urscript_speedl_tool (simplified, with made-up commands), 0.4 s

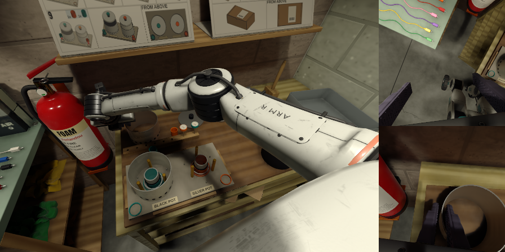R -269 480 462, -12 82 56, 98 0 22, 16. L -446 171 13, 0 100 0, 63 0 78, 128. Base. Head -26 47. Camera 1329, 0 73 68, 100 0 0

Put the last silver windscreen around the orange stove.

right: speedl(in_tool([-0.001, 0.000, 0.001, 0.00, 0.00, 0.00]), a=5)
right: rq_move(235)
left: speedl(in_tool([0.000, 0.000, 0.000, 0.00, 0.00, 0.00]), a=5)
left: rq_move(0)
set_base([0.000, 0.000, 0.000])
set_head([0.00, 0.00])
